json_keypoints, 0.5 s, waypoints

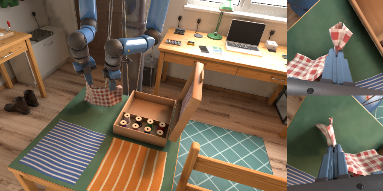R 429 -66 913, -9 10 -99, -74 66 14, 2. L 427 57 912, -10 -10 -99, 73 67 -14, 2. Base. Camera 1122 377 1465, -77 -17 -62, -28 96 8
{"right": {"points": [440.0, -78.3, 1031.8, 436.9, -73.4, 911.5, 420.7, -58.8, 914.5]}, "left": {"points": [438.4, 69.0, 1031.0, 435.0, 64.4, 910.6, 418.7, 49.4, 913.7]}, "base": [0.0, 0.0, 0.000]}

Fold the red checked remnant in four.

{"right": {"points": [432.3, -73.1, 1029.5, 424.8, -59.6, 909.9, 412.9, -40.6, 915.0]}, "left": {"points": [430.6, 85.0, 1029.5, 423.1, 71.7, 909.9, 411.3, 52.4, 915.1]}, "base": [0.0, 0.0, -0.001]}
